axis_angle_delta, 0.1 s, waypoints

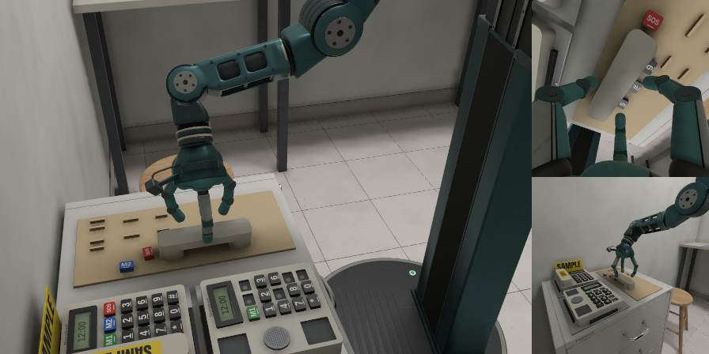R 488 159 63, 0 0 -100, 19 -98 0, 75, tips 0 -46 152, 39 23 152, -39 23 152. Base. Camera 411 914 696, -4 -81 -58, -100 5 0

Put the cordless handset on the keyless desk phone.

position: 0.0 0.0 -0.7; rotation: 0.31 -0.95 0.00 0.1; gripper: 7.5; thumb: 0.0 0.0 0.0; index: 0.0 0.0 0.0; middle: 0.0 0.0 0.0
base: 0.0 0.0 0.0
